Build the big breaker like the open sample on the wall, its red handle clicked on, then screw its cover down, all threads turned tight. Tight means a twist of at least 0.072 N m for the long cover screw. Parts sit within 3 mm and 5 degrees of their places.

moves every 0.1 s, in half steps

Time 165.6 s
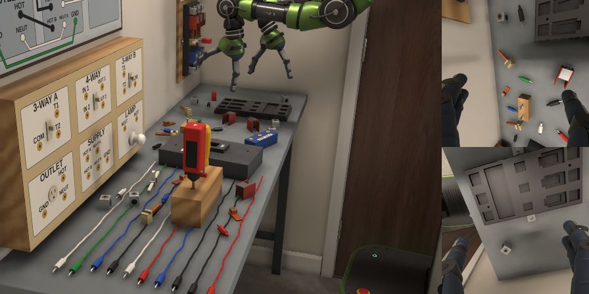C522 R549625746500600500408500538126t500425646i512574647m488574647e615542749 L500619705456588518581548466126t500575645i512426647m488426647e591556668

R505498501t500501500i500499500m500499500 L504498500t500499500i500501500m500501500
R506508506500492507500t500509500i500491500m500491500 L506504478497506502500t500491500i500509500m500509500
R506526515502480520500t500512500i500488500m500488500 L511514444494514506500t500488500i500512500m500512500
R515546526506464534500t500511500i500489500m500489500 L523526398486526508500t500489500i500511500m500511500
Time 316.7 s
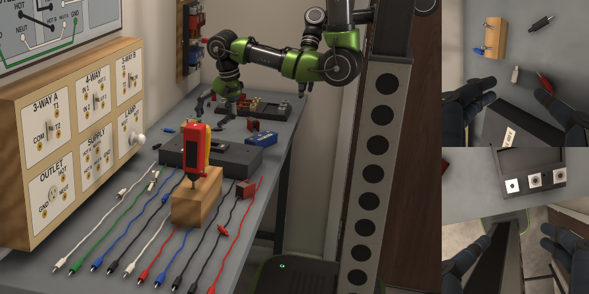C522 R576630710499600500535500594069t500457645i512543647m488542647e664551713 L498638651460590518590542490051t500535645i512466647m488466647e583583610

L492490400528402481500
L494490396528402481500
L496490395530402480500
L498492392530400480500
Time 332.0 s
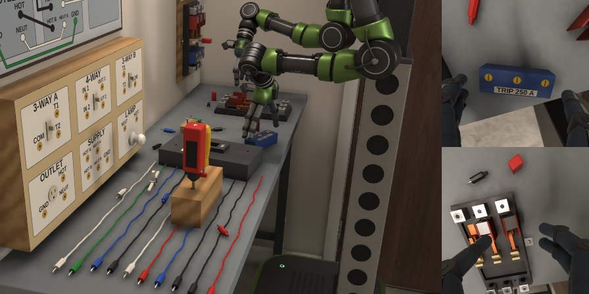C522 R523634752498600501536500593065t500458645i512541647m488540647e601584719 L537645649499600500563501578126t500575646i512426646m488426647e604575600

hold
hold
hold
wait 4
L502510499t500498501i500502501m500501500
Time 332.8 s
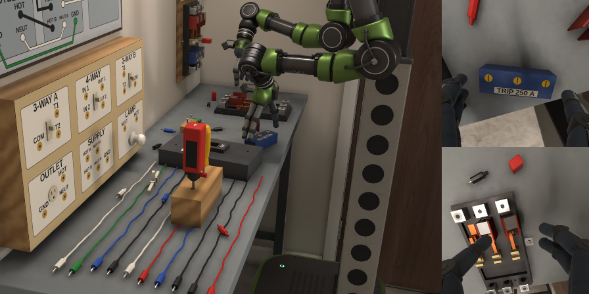C522 R523634752498600501536500593065t500458645i512541647m488540647e601584719 L537645649499600499563501578126t500575646i512426646m488426647e604575600

L503522501t500494502i500505502m500504501
L503532501500502500500t500499500i500501500m500501500
L501532502t500497501i500503501m500503501
L500522500t500494502i500505502m500505502
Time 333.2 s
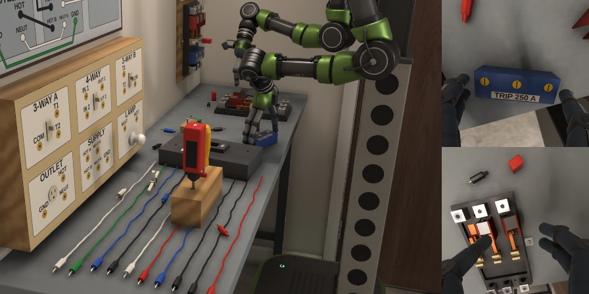C522 R523634752498600501536500593065t500458645i512541647m488540647e601584719 L537649649499600499564501577126t500572647i512429647m488428648e603576600

Lt500492503i500506502m500506502
hold
hold
Lt500494501i500505501m500505501
Lt500483503i500513503m500513503
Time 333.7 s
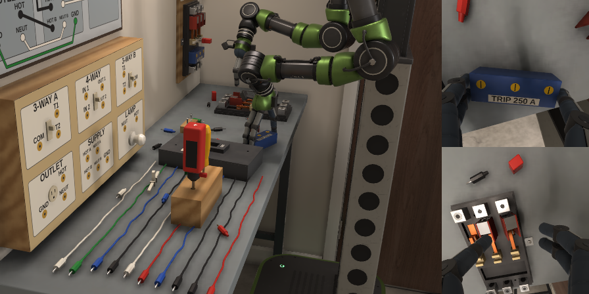C522 R523634752498600501536500593065t500458645i512541647m488540647e601584719 L537650649499600500564501577115t500565649i512433649m488433649e603576600

Lt500475504i500520504m500520504
Lt500475504i500520504
Lt500475503i500522503m500521503
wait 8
L500490500
L500480500
L500464500
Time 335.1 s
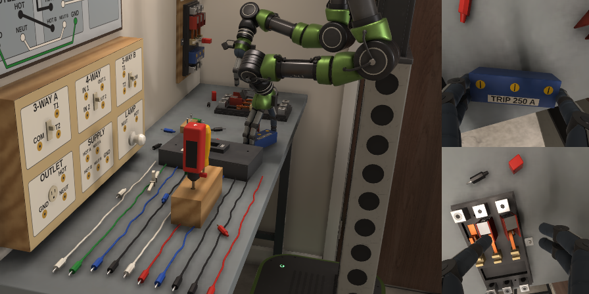C522 R523634752498600501536500593065t500458645i512541647m488540647e601584719 L537649649499600499564501577113t500564648i512434649m488434649e603576600

L503452501
L503460501
L502474499
hold
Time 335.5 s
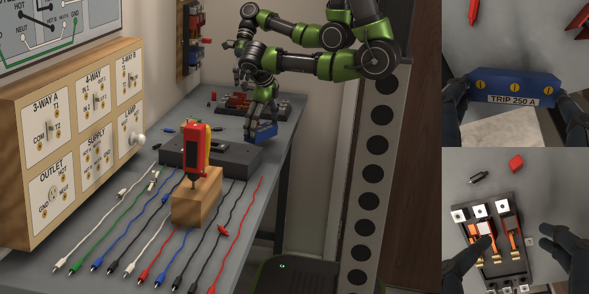C522 R523634752498600501536500593065t500458645i512541647m488540647e601584719 L537643649499600499564501577113t500564648i512434649m488434649e604575599

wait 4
L501498502
hold
hold
hold
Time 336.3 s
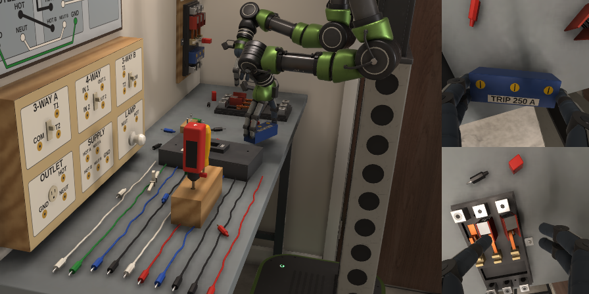C522 R523634752498600501536500593065t500458645i512541647m488540647e601584719 L537643649499600499564501577113t500564648i512434649m488434649e604575599

L503478510500498500500
L505458525500496500500
L510448564500490500500
L515452603500484500500
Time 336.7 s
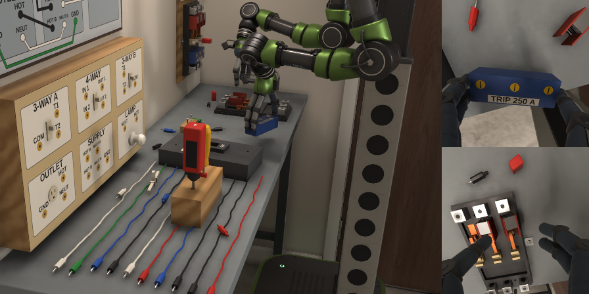C522 R523634752498600501536500593065t500458645i512541647m488540647e601584719 L538638655499600499561502579113t500564648i512434649m488434649e602575597

L520466635500478500500
L523478652502476499500
R501500502 L524490658502474499500
L526496661503474501500
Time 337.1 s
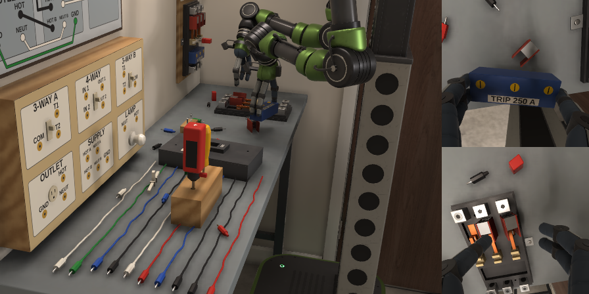C522 R523634752498600501536500593065t500458645i512541647m488540647e601584719 L541634679499600498550502587113t500564648i512434649m488434649e584580593

L526498661503474501500
L528500660503474501500
L527504659502474499500
R502498499 L526508657502474499500
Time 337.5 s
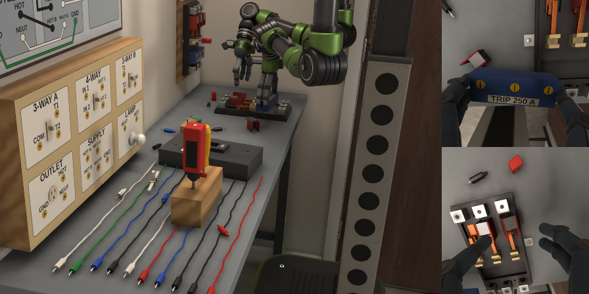C522 R523634752498600501536500593065t500458645i512541647m488540647e601584719 L546635705499600498537502593113t500564648i512434649m488434649e570584607

L529516653502476499500
L530528640502478499500t500477503m500521504
L528542605502484499500
L520550565
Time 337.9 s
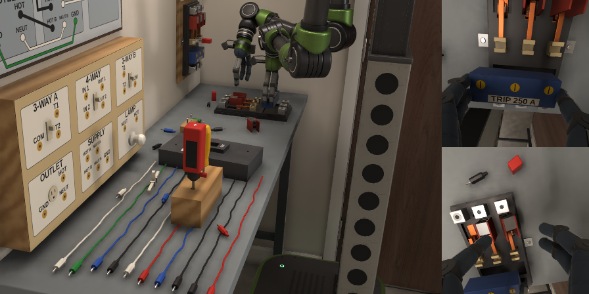C522 R523634752498600501536500593065t500458645i512541647m488540647e601584719 L550640727500600498526502597113t500565648i512434649m488434649e564584626

L510540529503494501500
hold
hold
L501498497500500500500
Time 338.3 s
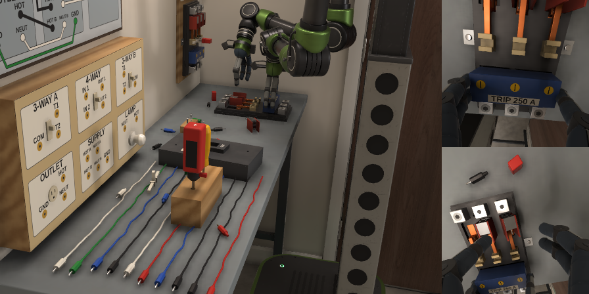C522 R523634752498600501536500593065t500458645i512541647m488540647e601584719 L551645730500600499524501597113t500565648i512434649m488434649e564584629

L501498497
hold
hold
L501498497
L501502497501500502500
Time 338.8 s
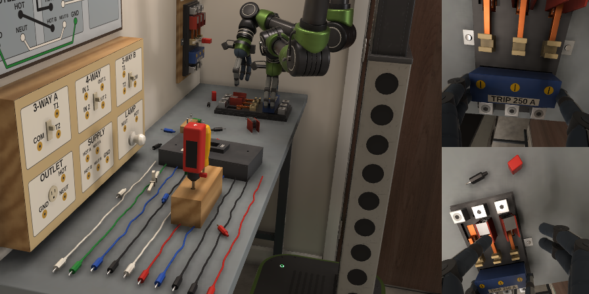C522 R523634752498600501536500593065t500458645i512541647m488540647e601584719 L551645730500600498524502597113t500565648i512434649m488434649e564584629

L501506497
L502508499
L502508499
L502506499
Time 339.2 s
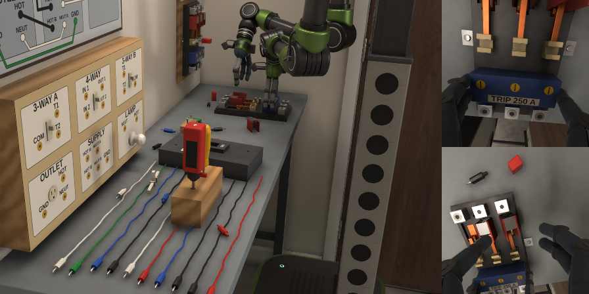C522 R523634752498600501536500593065t500458645i512541647m488540647e601584719 L551646730500600499524502597113t500565648i512434649m488434649e564584629

L502504499
hold
hold
L502498496
hold
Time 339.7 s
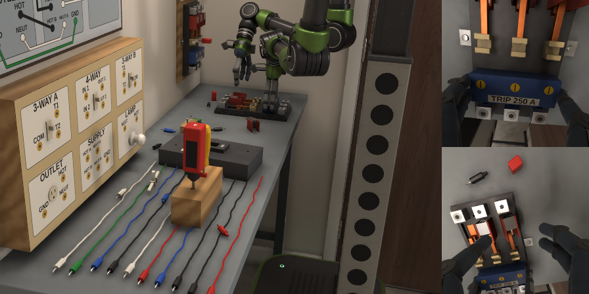C522 R523634752498600501536500593065t500458645i512541647m488540647e601584719 L551647730500600499524501597113t500565648i512434649m488434649e564584629

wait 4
L502496496
hold
hold
hold
L501500497t500488502i500511502m500510502
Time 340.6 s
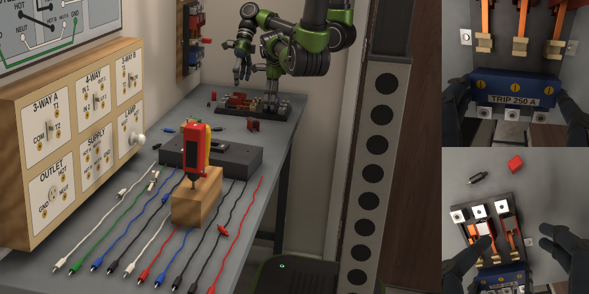C522 R523634752498600501536500593065t500458645i512541647m488540647e601584719 L551647729500600499524501597113t500565648i512435649m488434649e564584628

L501502497t500499500i500500501m500500501
Lt500501500i500498500m500498500
Lt500502501i500498500
Lt500501501
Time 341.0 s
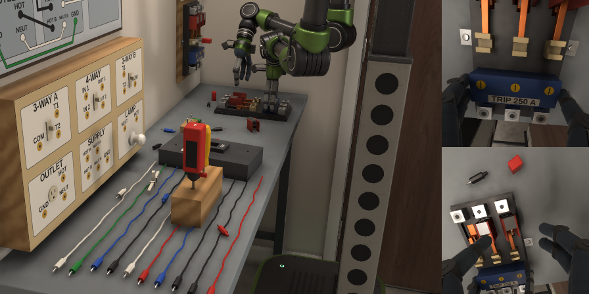C522 R523634752498600501536500593065t500458645i512541647m488540647e601584719 L551647729500600499524502597119t500568648i512432649m488432649e564584629

L502496499
L502488499
L502478499
L503466498
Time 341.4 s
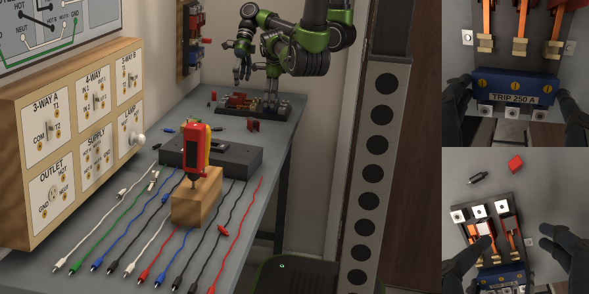C522 R523634752498600501536500593065t500458645i512541647m488540647e601584719 L551645729500600499524501597119t500568648i512432648m488432649e564584629

L502458496
L502466496t500502500i500498500m500498500
L501480497t500504498i500496499m500496499
Lt500505498i500496499
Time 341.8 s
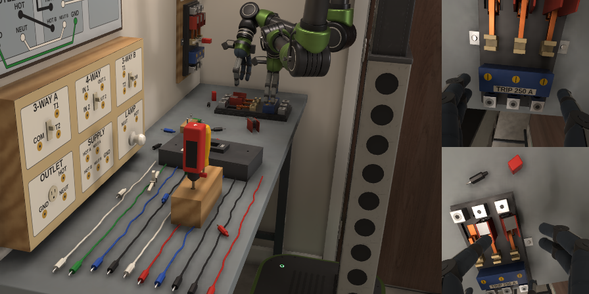C522 R523634752498600501536500593065t500458645i512541647m488540647e601584719 L551641729500600499524501597124t500570648i512429648m488430648e564584628

Lt500505498i500497499m500497499
L502498499m500497499
Lt500502499i500498499m500498499
L497488490500498500500t500492499i500507499m500507499
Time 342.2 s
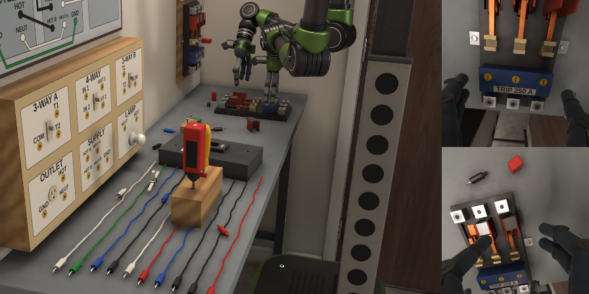C522 R523634752498600501536500593065t500458645i512541647m488540647e601584719 L551640729500600499524501597126t500574646i512427647m488427647e564584628

L488470477500494500500t500489499i500511499m500511499
R503490493499494503500 L473458446500484500500t500489499i500510499
R504474484502482508500 L452460408500472500500t500489499i500510499m500509499
R507468465508462516500 L433470377500460500500t500488500i500512500m500511500
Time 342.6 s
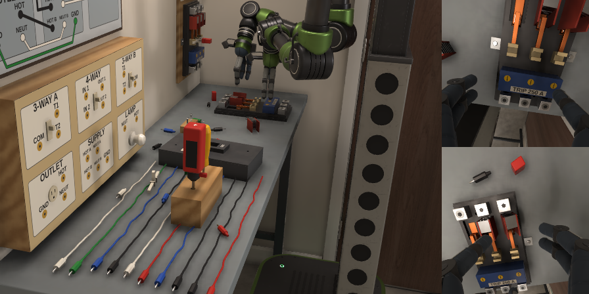C522 R523632751496600501531500595065t500458645i512541647m488540647e601584719 L545635720500600499514501599102t500560645i512441646m488441647e565585622

R509478445513438525500 L422480358500454500500t500487500i500512500m500511500
R515496431517418532500 L419488353500452500500t500487500i500513500m500512500
R514510426519406533500 L418494351500452500500t500488500i500512500m500511500
R514516426523400531500 L418498351497452499500t500488500i500512500m500512500
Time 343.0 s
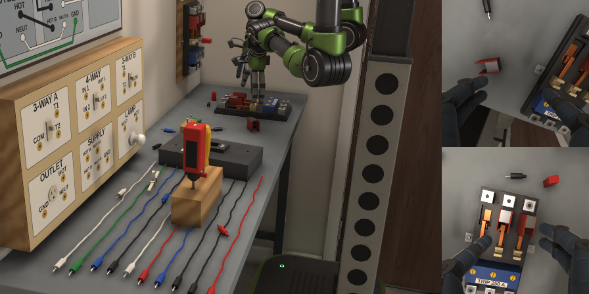C522 R524631740477597505487492599065t500458645i512541647m488540647e609583715 L532633696501600500487501599072t500544645i512456646m488454647e572584605

R514520429527398526500 L418500351497452499500t500488500i500512500m500512500
R513522432529398522500 L416502352497452499500t500488500i500512500m500512500
R512522435530398519500 L415504350498452501500t500488500i500512500m500512500
R510520436531398517500 L415504350498452501500t500488500i500512500m500512500
